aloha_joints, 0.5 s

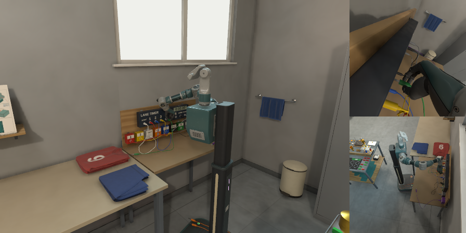R joints 112 38 -126 84 -101 96 -26, 610 -316 1013, 25 -8 -97, -31 -95 0, 9, tips 14 33 124, 24 57 125, 5 58 124, -10 42 56, -22 42 51. Torso joints 706. Base. Camera -601 1145 1556, 59 -76 -26, -79 -61 0
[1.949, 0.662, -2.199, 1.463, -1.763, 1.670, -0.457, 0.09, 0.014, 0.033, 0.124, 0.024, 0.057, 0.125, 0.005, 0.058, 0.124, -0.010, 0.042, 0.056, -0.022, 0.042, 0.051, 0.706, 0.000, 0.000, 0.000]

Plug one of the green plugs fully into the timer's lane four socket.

[1.944, 0.655, -2.198, 1.450, -1.766, 1.669, -0.454, 0.00, 0.013, 0.033, 0.124, 0.024, 0.057, 0.125, 0.005, 0.058, 0.124, -0.010, 0.042, 0.057, -0.021, 0.041, 0.052, 0.706, 0.000, 0.000, 0.000]
